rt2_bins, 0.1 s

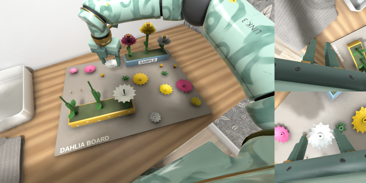R 626 -90 880, 15 -10 -98, -58 -81 0, 63. L 380 342 1031, 0 0 -100, 61 -79 0, 21. Base. Head -24 54. Camera 195 -30 1226, 54 -24 -81, -41 -91 0

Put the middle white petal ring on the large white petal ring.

0 112 130 137 127 130 134 116 128 128 128 128 128 128 206 128 128 128 128 128
